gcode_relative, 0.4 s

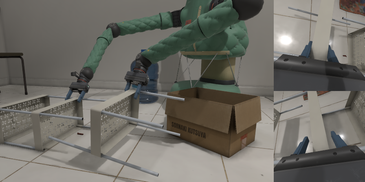R 988 -92 191, 56 51 -65, 67 -75 -1, 76. L 785 254 258, 54 29 -79, 58 -81 10, 46. Camera 1219 1094 461, -48 -86 -19, -87 49 -1

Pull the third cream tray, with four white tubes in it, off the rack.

T1 G91 G1 X-4.8 Y26.9 Z52.5 A4.9 B3.2 C-1.4 S75.8
T2 G91 G1 X-16.2 Y60.3 Z31.1 A-10.6 B-6.4 C-4.6 S35.9
